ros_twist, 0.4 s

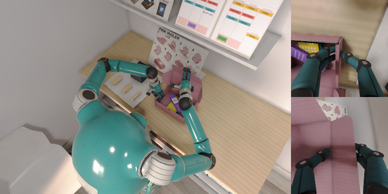R 575 13 246, 80 57 -19, 23 0 97, 50, tips 0 -33 145, 12 36 147, -12 33 146. L 436 118 61, 0 -14 -99, -2 99 -14, 5, tips 0 9 145, 12 -13 147, -12 -13 146. Base. Camera -91 -382 1190, 35 42 -84, 66 -74 -9

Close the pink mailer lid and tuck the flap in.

right_twist: {linear: {x: -0.034, y: 0.000, z: -0.079}, angular: {x: 0.01, y: -0.53, z: 0.01}}
right_gripper: {position: 0.050}
right_thumb: {thumb_x: 0.000, thumb_y: -0.003, thumb_z: 0.002}
right_index: {index_x: 0.000, index_y: -0.006, index_z: -0.001}
right_middle: {middle_x: 0.000, middle_y: 0.000, middle_z: 0.000}
left_twist: {linear: {x: 0.000, y: 0.000, z: 0.000}, angular: {x: 0.00, y: 0.00, z: 0.00}}
left_gripper: {position: 0.000}
left_thumb: {thumb_x: 0.000, thumb_y: 0.000, thumb_z: 0.000}
left_index: {index_x: 0.000, index_y: 0.000, index_z: 0.000}
left_middle: {middle_x: 0.000, middle_y: 0.000, middle_z: 0.000}
cmd_vel: {linear: {x: 0.000, y: 0.000}, angular: {z: 0.000}}
